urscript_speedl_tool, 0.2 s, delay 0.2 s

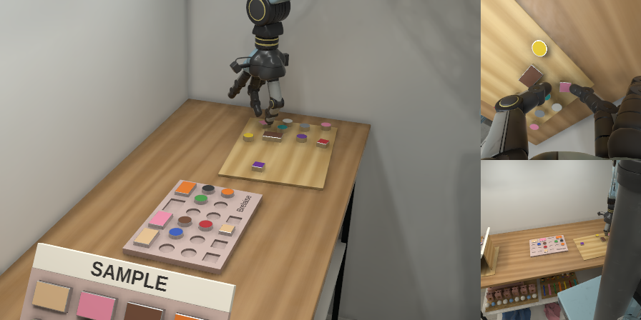R 79 637 1525, 0 100 -1, -47 1 88, 33, tips 0 -30 176, 30 124 157, 0 27 178, -30 122 159. Camera 694, 1 46 89, 100 -3 0

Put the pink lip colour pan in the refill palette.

speedl(in_tool([-0.003, 0.006, 0.002, 0.00, 0.00, 0.00]), a=5)
rq_move(200)
set_thumb([0.000, 0.000, 0.000])
set_index([0.000, 0.000, 0.000])
set_middle([0.000, 0.000, 0.000])
set_ring([0.000, 0.000, 0.000])
